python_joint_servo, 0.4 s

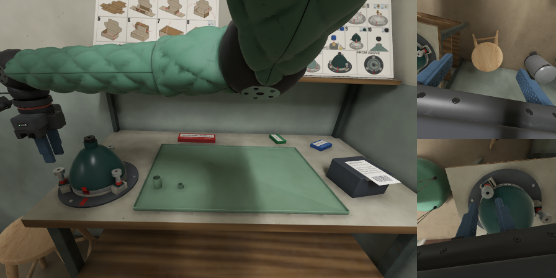R joints 58 10 -86 86 58 -86 157, 688 180 127, 0 0 -100, 99 16 0, 31. L joints 19 70 -30 124 69 -93 42, 572 438 296, 0 0 -100, 0 100 0, 110. Torso joints 930. Base. Camera 256 -224 401, 90 -1 -44, 1 -100 3
right.servo_j([1.008, 0.175, -1.498, 1.504, 1.008, -1.496, 2.735])
right.gripper.move(0.031)
left.servo_j([0.340, 1.216, -0.528, 2.168, 1.197, -1.623, 0.737])
left.gripper.move(0.110)
torso.move(0.930)
base.move(0.000, 0.000, 0.000)

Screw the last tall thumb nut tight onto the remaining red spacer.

right.servo_j([1.051, 0.342, -1.496, 1.721, 1.066, -1.535, 2.576])
right.gripper.move(0.071)
